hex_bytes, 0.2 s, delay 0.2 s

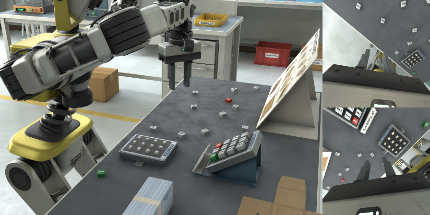R 49 384 1014, 0 100 0, -90 -1 -44, 37. L 23 352 1298, 0 100 -1, 11 -1 -99, 36. Base. Camera 588, 0 41 91, 100 1 0

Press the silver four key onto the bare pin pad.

7457C69DE811801C38AAC9847069D37F07ED489AB3800800800
